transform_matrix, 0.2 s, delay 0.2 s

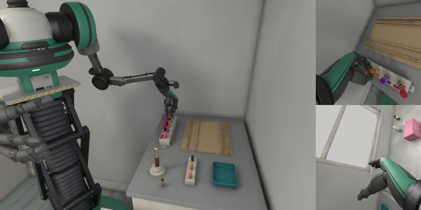R 536 -149 435, 59 79 17, 79 -53 -31, 96, tips 15 -12 123, 21 106 124, 4 106 125, -13 107 122, -28 104 102. L 283 491 116, -1 -27 -96, -5 -96 27, 12, tips 15 -34 124, 24 -61 125, 6 -60 125, -10 -40 66, -21 -39 60. Base. Camera 931 -231 610, -65 64 -42, 71 70 -4
right matrix: 0.150 0.793 0.590 0.536 -0.318 -0.526 0.789 -0.149 0.936 -0.306 0.173 0.435; gripper: 0.096; thumb: 0.015 -0.012 0.123; index: 0.021 0.106 0.124; middle: 0.004 0.106 0.125; ring: -0.013 0.107 0.122; little: -0.028 0.104 0.102
left matrix: 0.999 -0.050 -0.014 0.283 -0.052 -0.961 -0.272 0.491 0.000 0.273 -0.962 0.116; gripper: 0.012; thumb: 0.015 -0.034 0.124; index: 0.024 -0.061 0.125; middle: 0.006 -0.060 0.125; ring: -0.010 -0.040 0.066; little: -0.021 -0.039 0.060
base: 0.000 0.000 0.000

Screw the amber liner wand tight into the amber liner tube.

right matrix: 0.149 0.794 0.590 0.535 -0.318 -0.526 0.789 -0.149 0.936 -0.305 0.174 0.435
left matrix: 0.628 -0.747 -0.219 0.282 -0.778 -0.604 -0.174 0.492 -0.002 0.280 -0.960 0.117; gripper: 0.000; thumb: 0.018 -0.061 0.113; index: 0.022 -0.047 0.120; middle: 0.005 -0.047 0.119; ring: -0.010 -0.040 0.060; little: -0.020 -0.040 0.055
